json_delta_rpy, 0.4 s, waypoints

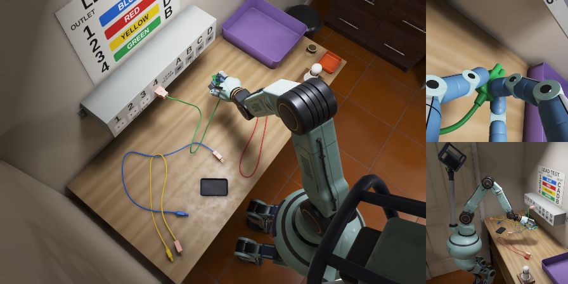R 436 -400 962, 64 -57 -51, -45 -82 35, 8, tips 0 -18 146, 0 0 139, -15 10 146. Base. Camera 267 280 1978, 9 -38 -92, -94 -33 4

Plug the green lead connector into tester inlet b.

{"arm": {"position": {"x": 29.9, "y": 21.5, "z": 78.3}, "rotation": {"roll": -0.1, "pitch": -1.5, "yaw": 18.4}, "grip": 0.00, "thumb": {"thumb_x": 0.0, "thumb_y": 16.0, "thumb_z": -8.0}, "index": {"index_x": -2.4, "index_y": -1.4, "index_z": -1.1}, "middle": {"middle_x": 13.3, "middle_y": -18.6, "middle_z": -11.0}}, "base": {"forward": -0.1, "left": 0.0, "turn_left": 0.0}}
